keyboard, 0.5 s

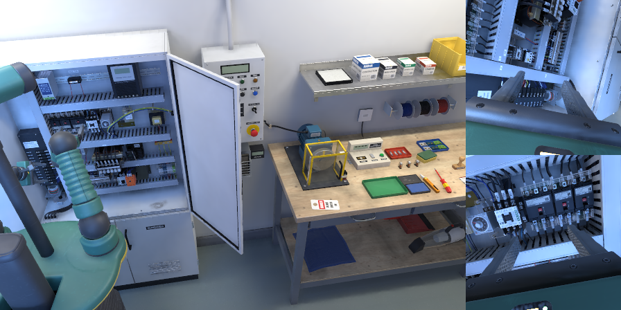R -824 961 1517, -15 0 99, -99 0 -15, 90. L -965 1128 1378, 16 62 77, 9 77 -63, 69. Base. Camera 2259, -2 60 80, 100 3 0

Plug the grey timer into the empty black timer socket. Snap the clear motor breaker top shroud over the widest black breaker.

R> d1 s4
